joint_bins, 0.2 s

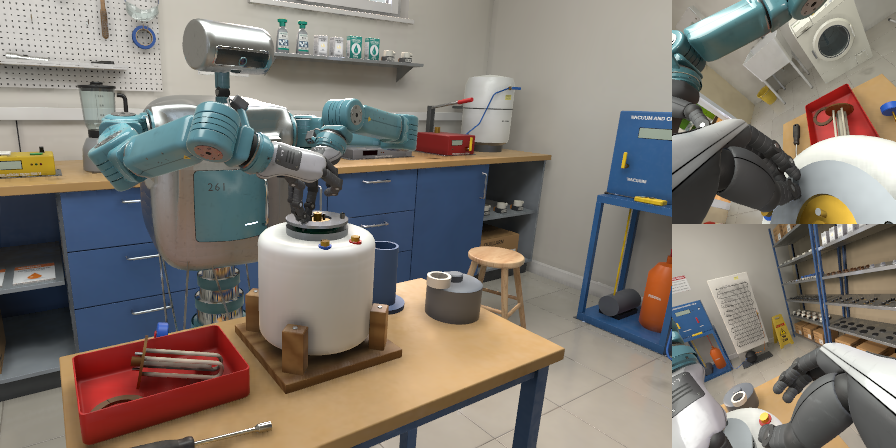R joints 94 13 -56 44 118 -79 2, 596 -3 1091, -58 58 -57, 71 71 0, 36, tips 15 21 124, 24 72 125, 6 72 125. L joints 103 32 -81 102 91 -62 5, 505 27 1015, 0 -1 -100, -42 91 -1, 0, tips 15 -41 124, 25 -56 125, 6 -54 125. Torso joints 246. Base. Camera 1330 -410 1243, -82 51 -26, 52 85 3

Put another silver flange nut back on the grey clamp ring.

128 128 128 127 128 128 128 95 128 128 128 128 128 128 128 128 128 122 123 135 112 150 121 77 1 128 128 128 128 128 128 128 128 128 128 128 128 128
